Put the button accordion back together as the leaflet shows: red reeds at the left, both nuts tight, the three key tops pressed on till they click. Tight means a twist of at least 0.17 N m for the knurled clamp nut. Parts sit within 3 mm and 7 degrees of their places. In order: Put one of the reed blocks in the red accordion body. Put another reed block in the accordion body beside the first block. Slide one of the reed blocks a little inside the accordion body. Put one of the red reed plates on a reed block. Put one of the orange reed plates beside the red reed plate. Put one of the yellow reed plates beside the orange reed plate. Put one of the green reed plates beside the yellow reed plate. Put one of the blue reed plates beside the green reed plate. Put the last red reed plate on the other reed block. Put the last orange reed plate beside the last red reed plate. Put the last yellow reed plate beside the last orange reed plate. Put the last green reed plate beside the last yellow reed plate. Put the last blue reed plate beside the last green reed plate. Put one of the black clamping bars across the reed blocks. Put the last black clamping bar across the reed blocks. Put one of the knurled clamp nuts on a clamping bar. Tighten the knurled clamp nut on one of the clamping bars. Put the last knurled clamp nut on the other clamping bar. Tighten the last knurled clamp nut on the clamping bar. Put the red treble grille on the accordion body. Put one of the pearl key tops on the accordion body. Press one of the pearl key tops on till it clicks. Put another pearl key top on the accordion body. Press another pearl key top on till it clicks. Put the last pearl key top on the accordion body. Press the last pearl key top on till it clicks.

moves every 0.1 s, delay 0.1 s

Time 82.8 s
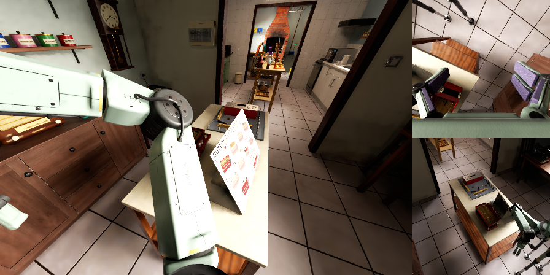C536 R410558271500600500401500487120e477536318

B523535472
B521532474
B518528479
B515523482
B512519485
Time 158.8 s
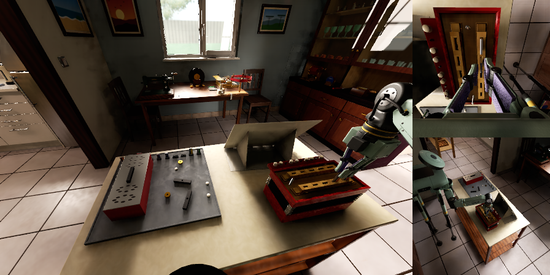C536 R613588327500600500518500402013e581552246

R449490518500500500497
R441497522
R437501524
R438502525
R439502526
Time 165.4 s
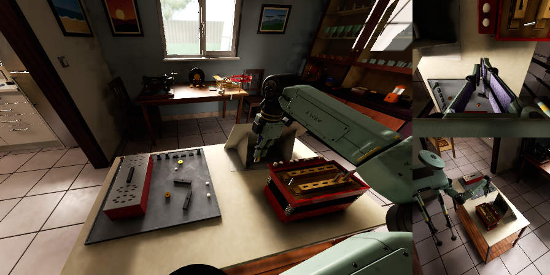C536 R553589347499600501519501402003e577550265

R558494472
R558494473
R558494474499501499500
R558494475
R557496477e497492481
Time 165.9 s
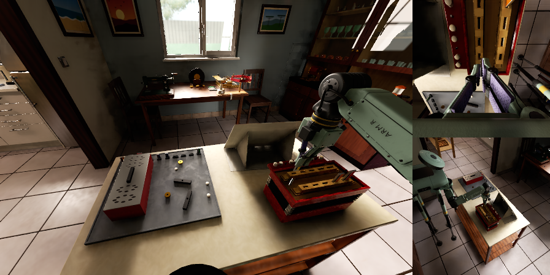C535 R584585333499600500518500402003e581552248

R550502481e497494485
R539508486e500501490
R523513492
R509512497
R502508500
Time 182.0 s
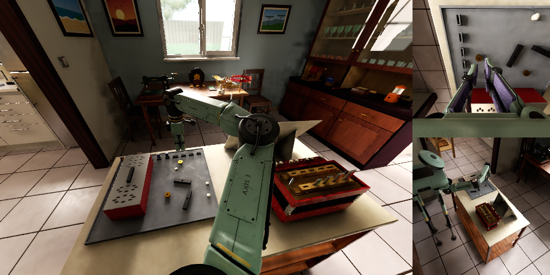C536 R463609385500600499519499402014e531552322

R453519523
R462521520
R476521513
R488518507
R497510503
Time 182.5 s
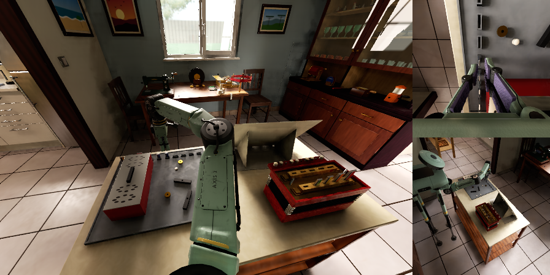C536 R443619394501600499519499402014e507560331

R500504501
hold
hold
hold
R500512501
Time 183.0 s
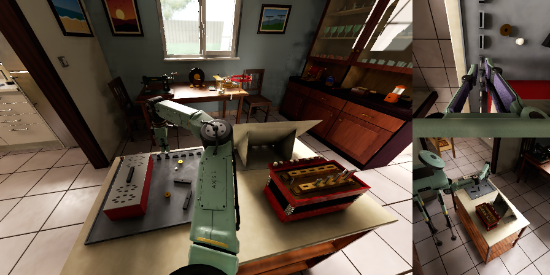C536 R442621395500600500519500402014e507561332

R500523501
R500526501
R500518500
R500510500
hold
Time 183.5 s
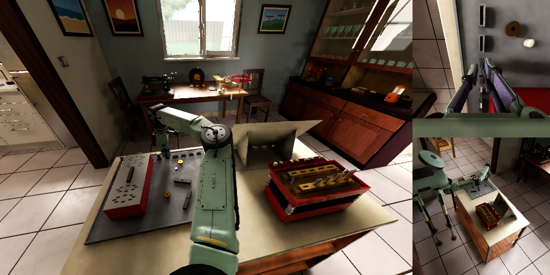C535 R442631395500600500519500402014e507566333

R500500500
R500500500500500500486
hold
R500500500
hold
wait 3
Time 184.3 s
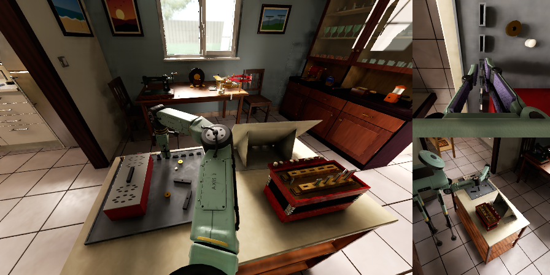C535 R442631395500600500519500402011e507566333

hold
hold
hold
hold
hold
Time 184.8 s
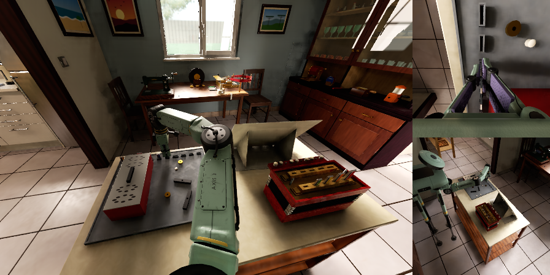C535 R442631395500600500519500402003e507566333

hold
hold
R501487500
R504474498
R518468490
R535471482
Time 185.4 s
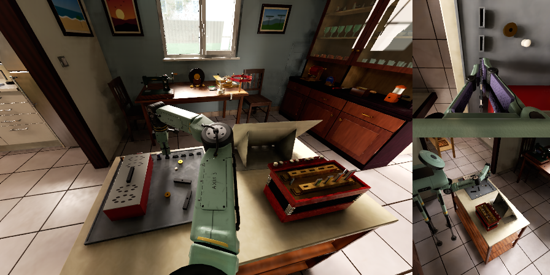C536 R443626395500600500519500402003e508563332

R549476476
R555481472
R557484470
R559485469
R559485469
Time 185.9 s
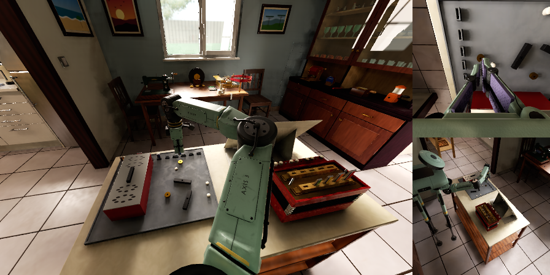C536 R467614383500600501519501402003e534553321

R558485469e548496463
R559485469499501500500e548508463
R558485471e544511462
R558485471
R559485469
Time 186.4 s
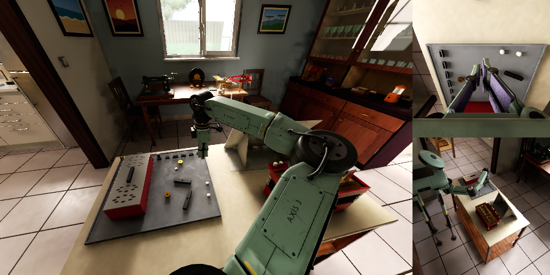C536 R497606367499600501519501402003e560553301

R557485469
R559485470
R558485470
R558485470e516495450
R559485469
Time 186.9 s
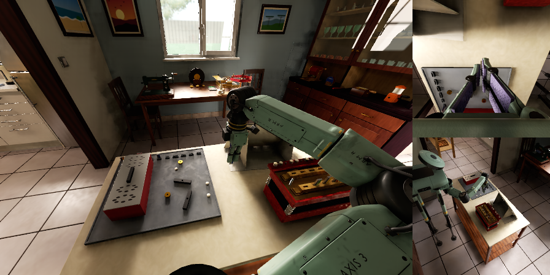C535 R528598351499600501519501402003e575552274

R558485470
R557485471
R557486471
R558487470
R558489470499501499500
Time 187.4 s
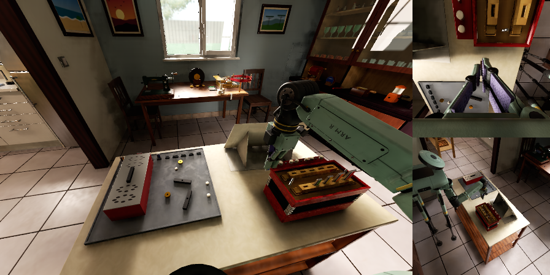C535 R558590335499600501519501402003e581552250

R554496473e499500469
R545504478
R528511485
R513516493e500503489
R505512498e499498494
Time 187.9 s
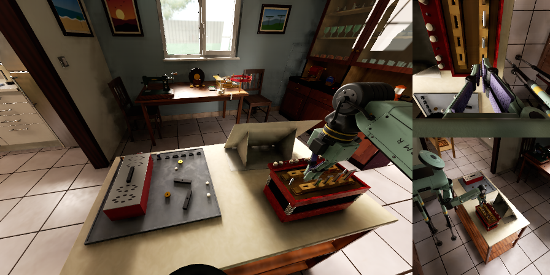C535 R583589322500600500518500402003e581554235

hold
R500500500
hold
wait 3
R500501500
R500504500
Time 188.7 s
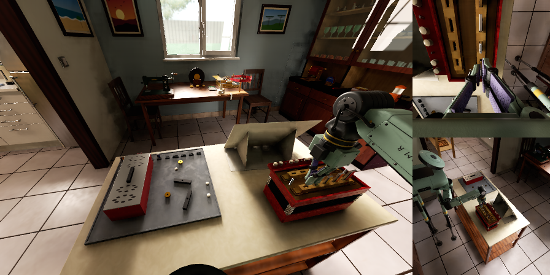C536 R584592321500600500518500402003e581554234

R500506500
R500506500
R500506500
R500506500
R500506500
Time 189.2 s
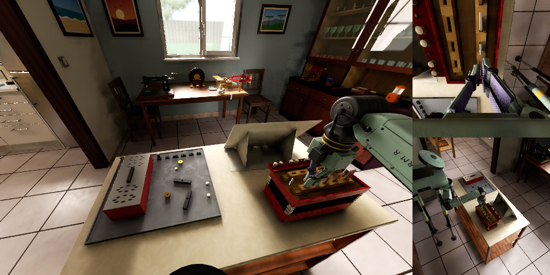C535 R584595321500600500518500402003e581555233

R500506500
R500506500
R500506500
R500505500
hold
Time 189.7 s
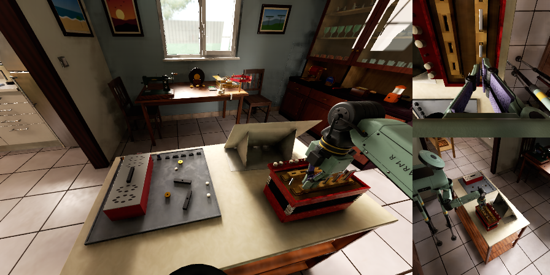C536 R584598321500600500518500402003e582557233

hold
R500500500500500500514
R500500500500500500506
hold
hold
hold
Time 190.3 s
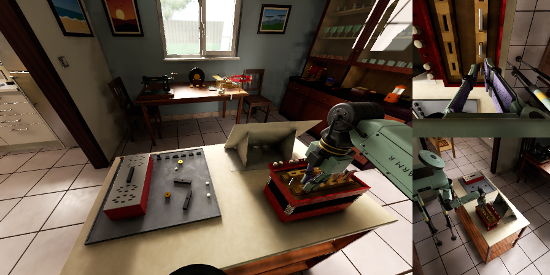C536 R584598321500600500518500402012e582557233

hold
hold
hold
R499484501
R496469502500500500505
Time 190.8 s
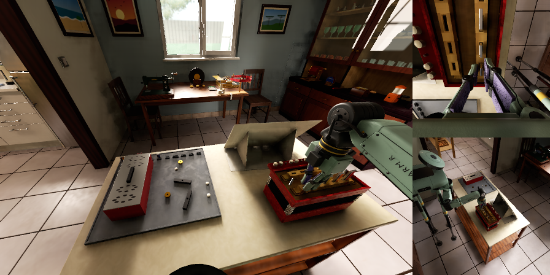C535 R584598321500600500518500402012e582557233

R480470507
R463483514
R450496520
R442503523500499500505
R438508523500499501505
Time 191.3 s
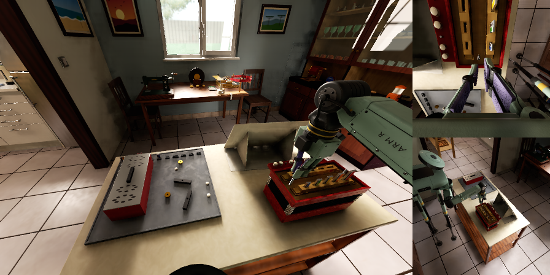C536 R571588326501600500518500402013e580549239

R439509523500500501497
R438509523e496499540
R439508523e498509545
R438508524e493506549
R440508523e486496547
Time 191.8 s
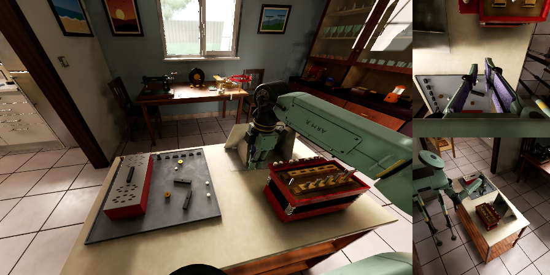C535 R538592339501600500518500402014e578547259

R440508522e481493546
R439508523e480503551
R438508524e477510555
R439509524e472507552
R439508523e466500548
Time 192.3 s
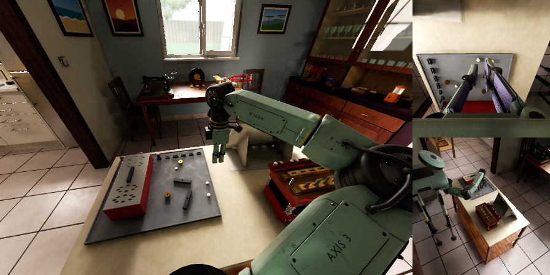C536 R506596351500600499518499402014e568547287

R440508523e462498544
R440508523e458499542
R438509524e454501540
R438508525e452503537
R441507524
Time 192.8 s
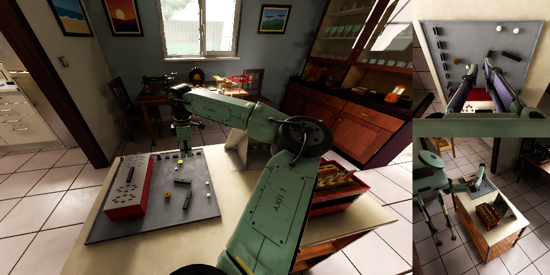C536 R473601363500600499518499402014e546547311

R440508523501499501500
R440509524
R438509525
R439508524
R441508524
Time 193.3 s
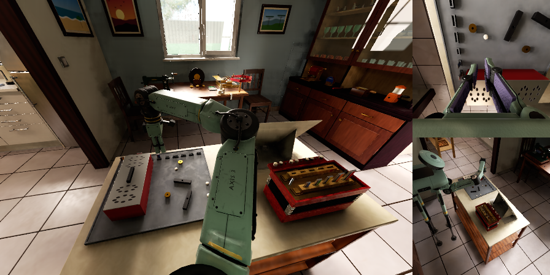C536 R441605376500600499519499402014e516551327

R440509524
R447513521
R458515518
R472517513
R486517508
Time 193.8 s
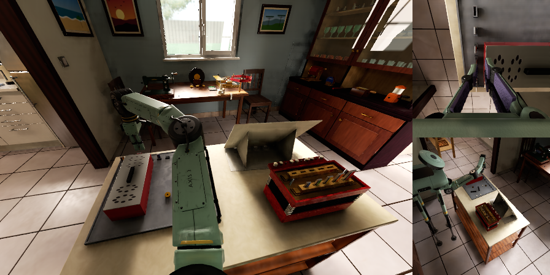C535 R412611387500600499519499402014e482558331

R497511504
R501504502501500500500
hold
hold
hold
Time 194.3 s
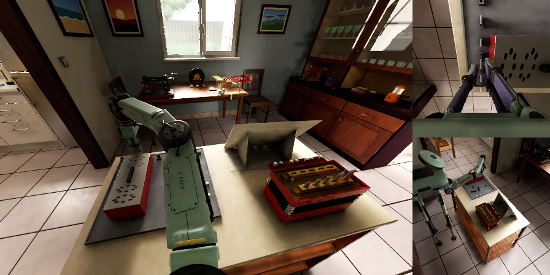C535 R409615389500600500519500402014e478561331

hold
R499511500
R498523500
R499526500
R500519501
R500510500
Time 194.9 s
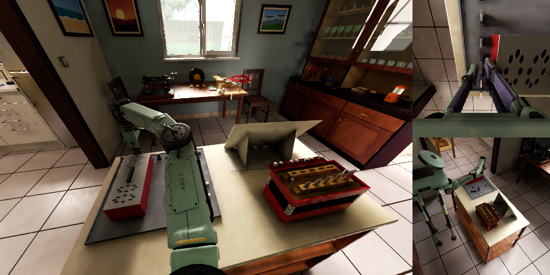C536 R408623388500600500519500402014e478565331

R500504500
hold
R500500500500500500486
R500499500
hold
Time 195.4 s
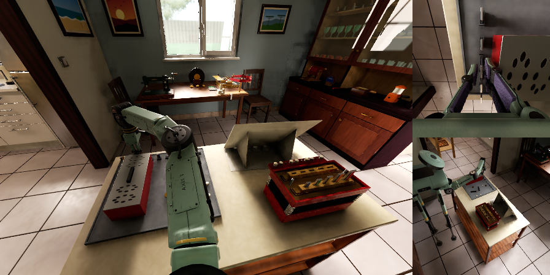C536 R408625389500600500519500402013e479566332

hold
hold
hold
hold
hold
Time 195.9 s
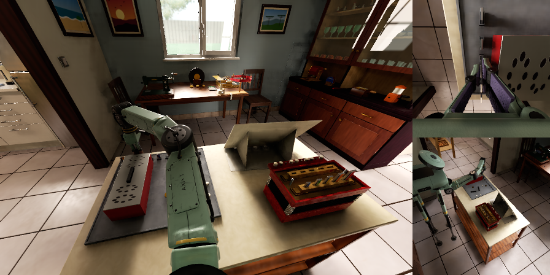C536 R408625389500600500519500402003e479566332

hold
hold
R501481500
R504461499
R515448497
